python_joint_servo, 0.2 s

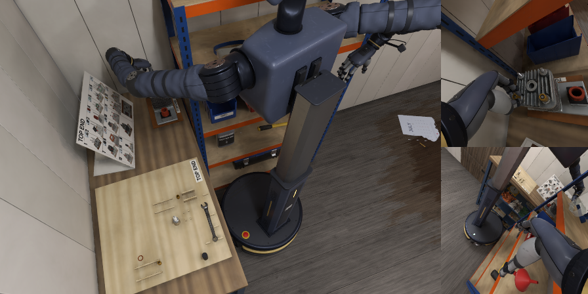R joints 72 143 -118 115 123 -70 -132, 17 -466 242, 0 0 -100, 13 99 0, 96, tips 15 -12 123, 21 106 124, 4 106 125, -13 107 122, -28 104 102. L joints 64 32 -70 39 109 -69 -84, 643 272 186, 1 0 -100, -21 98 0, 3, tips 17 -37 124, 25 -55 125, 6 -55 124, -10 -43 56, -22 -42 51. Torso joints 933. Base. Camera -430 560 1135, 47 -30 -83, -59 -81 -4
right.servo_j([1.260, 2.492, -2.062, 2.012, 2.154, -1.215, -2.302])
right.gripper.move(0.096)
right.move_thumb(0.015, -0.012, 0.123)
right.move_index(0.021, 0.106, 0.124)
right.move_middle(0.004, 0.106, 0.125)
right.move_ring(-0.013, 0.107, 0.122)
right.move_little(-0.028, 0.104, 0.102)
left.servo_j([1.126, 0.564, -1.217, 0.689, 1.909, -1.207, -1.468])
left.gripper.move(0.003)
left.move_thumb(0.017, -0.037, 0.124)
left.move_index(0.025, -0.055, 0.125)
left.move_middle(0.006, -0.055, 0.124)
left.move_ring(-0.010, -0.043, 0.056)
left.move_little(-0.022, -0.042, 0.051)
torso.move(0.933)
base.move(0.000, 0.000, 0.000)

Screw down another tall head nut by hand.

right.servo_j([1.261, 2.489, -2.062, 2.009, 2.155, -1.216, -2.301])
left.servo_j([1.128, 0.556, -1.218, 0.680, 1.910, -1.208, -1.468])
left.gripper.move(0.000)
left.move_thumb(0.014, -0.057, 0.116)
left.move_index(0.021, -0.044, 0.120)
left.move_middle(0.006, -0.050, 0.121)
left.move_ring(-0.010, -0.042, 0.056)
left.move_little(-0.021, -0.041, 0.052)
